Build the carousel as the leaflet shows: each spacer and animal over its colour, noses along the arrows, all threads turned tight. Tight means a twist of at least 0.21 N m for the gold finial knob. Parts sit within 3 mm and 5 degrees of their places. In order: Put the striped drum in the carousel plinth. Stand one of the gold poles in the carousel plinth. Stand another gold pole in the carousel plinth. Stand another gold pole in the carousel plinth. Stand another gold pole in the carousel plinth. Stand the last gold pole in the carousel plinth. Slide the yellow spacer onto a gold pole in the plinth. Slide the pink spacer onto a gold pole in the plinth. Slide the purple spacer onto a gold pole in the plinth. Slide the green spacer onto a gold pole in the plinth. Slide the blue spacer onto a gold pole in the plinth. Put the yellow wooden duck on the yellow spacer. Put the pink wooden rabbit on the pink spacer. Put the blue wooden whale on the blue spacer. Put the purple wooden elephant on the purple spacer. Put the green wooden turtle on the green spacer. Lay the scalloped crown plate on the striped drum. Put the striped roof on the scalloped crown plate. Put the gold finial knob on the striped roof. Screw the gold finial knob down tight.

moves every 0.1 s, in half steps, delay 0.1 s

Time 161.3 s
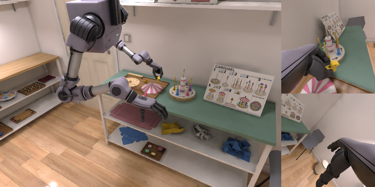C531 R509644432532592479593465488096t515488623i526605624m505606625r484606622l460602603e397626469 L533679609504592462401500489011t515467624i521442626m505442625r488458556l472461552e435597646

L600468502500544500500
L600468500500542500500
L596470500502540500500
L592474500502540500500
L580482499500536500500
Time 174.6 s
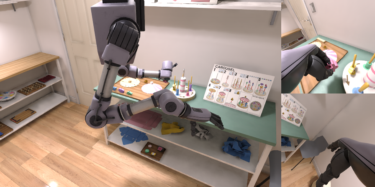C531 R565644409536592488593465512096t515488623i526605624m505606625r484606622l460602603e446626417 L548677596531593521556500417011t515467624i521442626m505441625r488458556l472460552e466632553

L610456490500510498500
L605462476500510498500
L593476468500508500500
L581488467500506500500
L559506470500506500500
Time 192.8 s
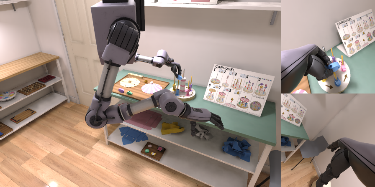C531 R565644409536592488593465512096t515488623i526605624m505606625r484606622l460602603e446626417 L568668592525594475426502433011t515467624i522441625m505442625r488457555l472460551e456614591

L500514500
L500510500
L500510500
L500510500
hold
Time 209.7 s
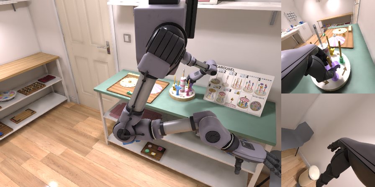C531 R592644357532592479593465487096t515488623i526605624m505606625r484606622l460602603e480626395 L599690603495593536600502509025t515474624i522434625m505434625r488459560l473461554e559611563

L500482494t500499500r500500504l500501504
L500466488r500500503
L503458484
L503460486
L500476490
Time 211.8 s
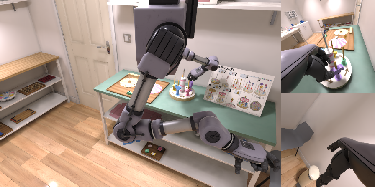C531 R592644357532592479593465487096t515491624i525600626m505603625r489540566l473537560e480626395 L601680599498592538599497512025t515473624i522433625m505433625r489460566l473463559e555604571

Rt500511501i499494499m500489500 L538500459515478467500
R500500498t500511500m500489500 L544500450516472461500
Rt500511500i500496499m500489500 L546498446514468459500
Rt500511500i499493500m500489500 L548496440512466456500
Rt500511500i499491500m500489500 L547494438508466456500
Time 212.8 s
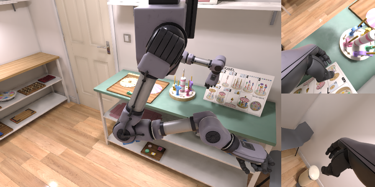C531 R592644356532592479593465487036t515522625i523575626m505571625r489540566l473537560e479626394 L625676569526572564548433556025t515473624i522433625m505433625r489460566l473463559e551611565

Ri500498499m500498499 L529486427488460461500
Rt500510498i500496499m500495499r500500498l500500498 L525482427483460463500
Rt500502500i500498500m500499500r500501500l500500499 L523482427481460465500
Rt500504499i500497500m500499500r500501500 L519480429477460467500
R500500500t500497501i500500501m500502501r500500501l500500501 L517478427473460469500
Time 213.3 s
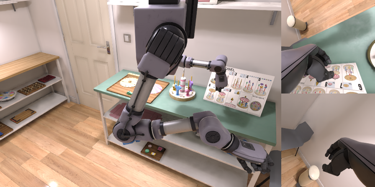C531 R592644356532592479593465487025t515528624i522568625m505567625r489540565l473537559e479626394 L633672549526572564498434575025t515473624i522433625m505433625r489460566l473463559e547617558

Ri500501500 L513478428471460471500
Ri500501500 L509476428469462471500
L507472430467462473500
L505470432465462475500
L503470436465464477500
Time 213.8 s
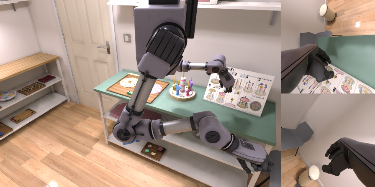C531 R592644356532592479593465487028t515526625i522568625m505568626r489540566l473537560e480626395 L636665529524582552454463581025t515473624i522433625m505433625r489460566l473463559e540622550

L499466438463464478500
L496462442461466480500
L496462448459468480500
L494458450457468480500
L492458456457470482500
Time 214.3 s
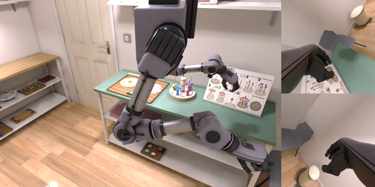C531 R592644357532592479593465487028t515526625i522568625m505568626r489540566l473537560e480626395 L636655512528592528425503566025t515473624i522433625m505433625r489460566l473463559e531626539

L492458462459472484500
L491460470463474486500
L493470478470482489500
L497480484478488491500
L498490492488492496500
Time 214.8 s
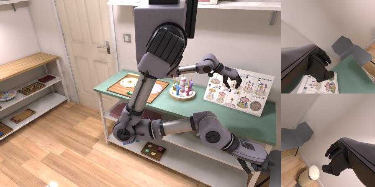C531 R592644356532592479593465487028t515526625i522568625m505568626r489540566l473537560e480626395 L634645503537593504415532541025t515473624i522433625m505433625r489460566l473463559e520626531

hold
hold
hold
B499500501
B500500504
B500500508
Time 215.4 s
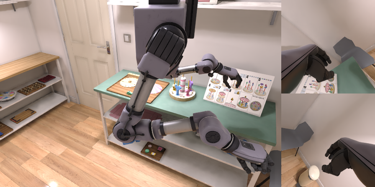C531 R592644357532592479593465487028t515526625i522568625m505568626r489540566l473537560e479626395 L634644502538593501414535538025t515473624i522433625m505433625r489460566l473463559e519626529

B501500511
B501500515
B502500520
B502500524
B502500527
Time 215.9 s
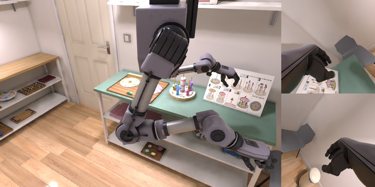C531 R597644360533592480593465492028t515526625i522568625m505568626r489540566l473537560e483626392 L632644507538593503412534534025t515473624i522433625m505433625r489460566l473463559e516626529

B502499530
B502499535
B503500538
B503500542
B503500545
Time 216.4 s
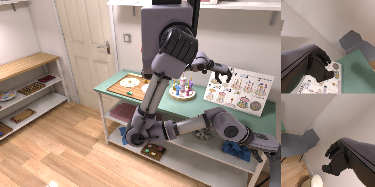C531 R609644370535592484594465503028t515526625i522568625m505568626r489540566l473537560e492626388 L626645520537593508409534523025t515473624i522433625m505433625r489460566l473463559e508626527

B504500549
B504499553
B504499555
B504500559
B504500562
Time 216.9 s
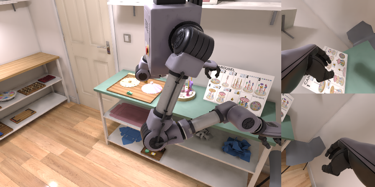C531 R626644387537592491591465521028t515526625i522568625m505568626r489540566l473537560e507626383 L614644538535593514406535505025t515473624i522433625m505433625r489460566l473463559e496626523

B505499564
B505499567
B505500569
B505500571
B505499573
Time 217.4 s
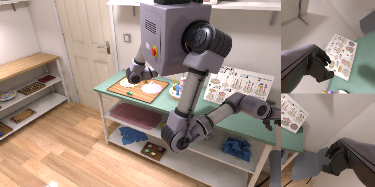C531 R642644414538592501583465543028t515526625i522568625m505568626r489540566l473537560e528626381 L593644557530593523408535482025t515473624i522433625m505433625r489460566l473463559e483626514

B505499575
B506500578
B506500580
B506499582
B506499583
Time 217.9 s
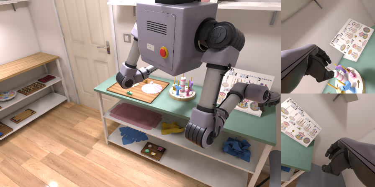C531 R652644450536592512568465565028t515526625i522568625m505568626r489540566l473537560e552626386 L564644573523593530417535456025t515473624i522433625m505433625r489460566l473463559e471626500

B506500583
B506500584
B506499587
B507499588
B507500588
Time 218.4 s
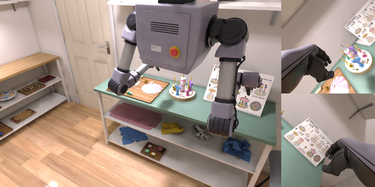C531 R650644490531592522544465583028t515526625i522568625m505568626r489540566l473537560e576626398 L527644579512593536435535432025t515473624i522433625m505433625r489460566l473463559e463626480

B506500588
B506499588
B506499586
B507500588
B507500588
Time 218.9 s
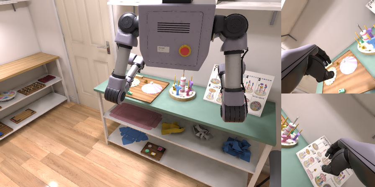C531 R635644530522592531514465593028t515526625i522568625m505568626r489540566l473537560e595626418 L490644574500593538461535415025t515473624i522433625m505433625r489460566l473463559e461626459

B506499587
B506499585
B506500584
B506500584
B506500582
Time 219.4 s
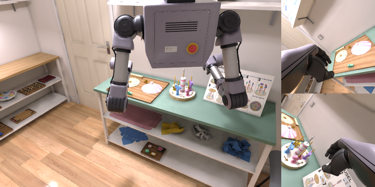C531 R608644562511592537483465592028t515526625i522568625m505568626r489540566l473537560e607626443 L457644556487593536491535407025t515473624i522433625m505433625r489460566l473463559e467626438

B506499581
B506499579
B505499576
B505500574
B505500572
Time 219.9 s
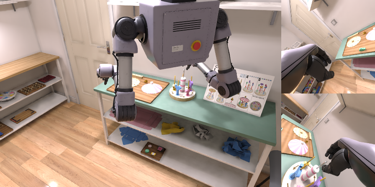C531 R575644582499592538456465583028t515526625i522568625m505568626r489540566l473537560e609626469 L432644531477593530519535408025t515473624i522433625m505433625r489460566l473463559e477626422

B505500570
B505499568
B505499567
B505499563
B505500560
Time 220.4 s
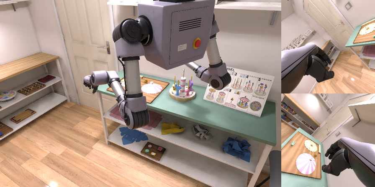C531 R542644591489592537436465568028t515526625i522568625m505568626r489540566l473537560e605626491 L418644504470593523543535416025t515473624i522433625m505433625r489460566l473463559e491626411

B504500557
B503500553
B503499552
B504499547
B504500544
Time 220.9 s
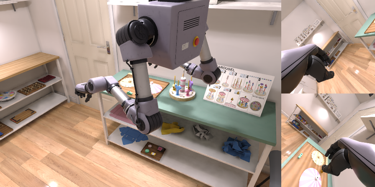C531 R515644591481592533423465553028t515526625i522568625m505568626r489540566l473537560e598626507 L412644480466593516560535427025t515473624i522433625m505433625r489460566l473463559e503626404

B503500540
B502500537
B502500533
B502500529
B502499526
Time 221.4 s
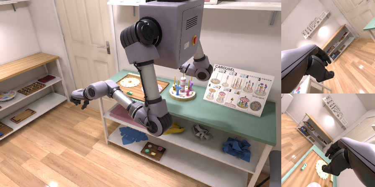C531 R496644588477592530416465541028t515526625i522568625m505568626r489540566l473537560e591626517 L411644463464593511570535437025t515473624i522433625m505433625r489460566l473463559e512626402

B502499522
B501500518
B501500514
B501500510
B501500506
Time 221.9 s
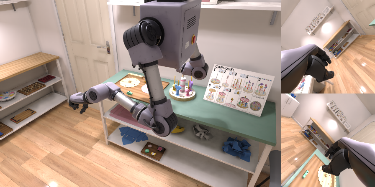C531 R487644586474592528413465534028t515526625i522568625m505568626r489540566l473537560e587626523 L412644454463593508574534443025t515473624i522433625m505433625r489460566l473463559e517626401

hold
hold
R500502500500502500500
R498512504496510500500
R494526508492520500500
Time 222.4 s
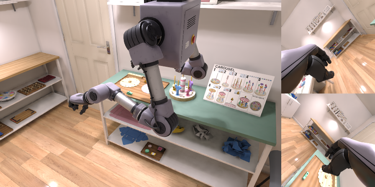C531 R485644586474592528413465534028t515526625i522568625m505568626r489540566l473537560e586626523 L412645453463593507575534444025t515473624i522433625m505433625r489460566l473463559e518626401

R489538514488530498500
R489548518484538497500
R487554521484544501500
R485560523482550503500
R485562523482552505500
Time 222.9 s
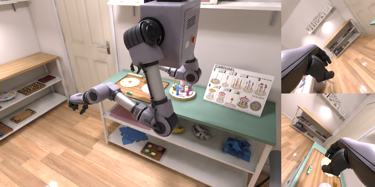C531 R483655589482596523427472562028t515526625i522568625m505568626r489540566l473537560e573630515 L412644453463593507575535444025t515473624i522433625m505433625r489460566l473463559e518626401

R485564525482552505500
R487564525482552507500
R487562525484552509500
R487562525486552511500
R487560523487550514500
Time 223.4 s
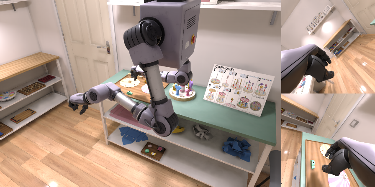C531 R479673596484598513467482593028t515526625i522568625m505568626r489540566l473537560e560633517 L412644453463593507575535444025t515473624i522433625m505433625r489460566l473463559e518626401

R489560524489552516500
R489560524489552516500
R489558522491550518500
R489558522493552518500
R489554520495548516500
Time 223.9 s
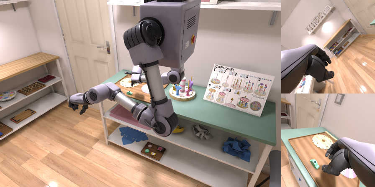C531 R476689602475596512516492598028t515526625i522568625m505568626r489540566l473537560e549634523 L412644453463593507575535444025t515473624i522433625m505433625r489460566l473463559e518626401

R489548518497542516500
R492538512499534514500
R494528508500526510500
R496516504
R500504502500504500500
